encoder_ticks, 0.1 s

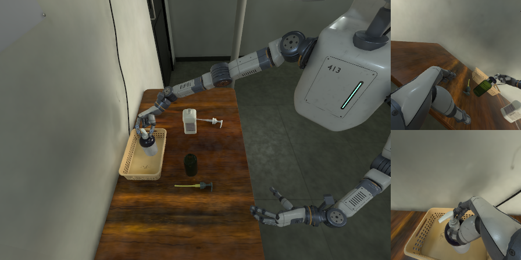R joints 42 45 1 10 104 -40 -29, 537 -536 891, 59 49 -64, 64 -77 2, 27, tips 15 24 124, 24 64 125, 6 69 125, -10 43 56, -22 42 50. L joints -3 18 -15 81 108 -43 -23, 399 24 868, -5 -96 -27, -100 7 -4, 96, tips 15 11 123, 21 -104 125, 4 -105 125, -13 -105 121, -27 -100 104. Torso joints 651. Camera 747 58 1592, -43 -48 -76, -72 69 -3
2527,2555,2063,2165,3231,1595,1719,27,15,24,124,24,64,125,6,69,125,-10,43,56,-22,42,50,2013,2254,1880,2970,3280,1560,1784,96,15,11,123,21,-104,125,4,-105,125,-13,-105,121,-27,-100,104,651

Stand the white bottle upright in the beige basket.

2538,2554,2063,2149,3231,1593,1708,55,15,13,124,24,85,125,6,82,125,-10,41,60,-22,41,53,2013,2254,1880,2970,3280,1560,1784,96,16,10,123,21,-104,124,4,-105,125,-13,-105,121,-28,-103,102,651
